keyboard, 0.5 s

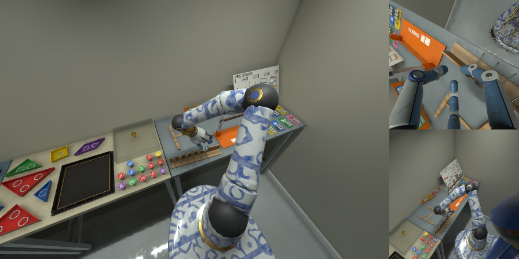R 70 639 472, 53 83 18, -79 56 -26, 30, tips 0 -23 147, 20 12 147, -20 11 146. Base. Head -22 48. Camera 738, 0 74 67, 100 0 0

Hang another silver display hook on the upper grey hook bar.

> a6 f9 s2
